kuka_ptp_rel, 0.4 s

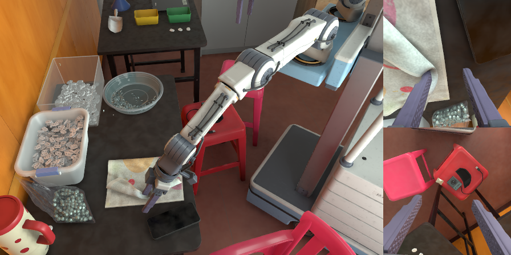R joints -39 22 104 0 54 39, 598 77 247, 0 0 -100, 0 100 0, 80. L joints 81 82 37 22 39 -53, 450 866 27, 30 35 -89, -68 73 6, 50. Torso joints 683. Camera 69 1145 844, 41 -54 -74, -80 -60 0

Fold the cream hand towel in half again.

L: PTP_REL {A1 1.78, A2 -1.21, A3 0.22, A4 2.55, A5 -1.50, A6 -4.18}
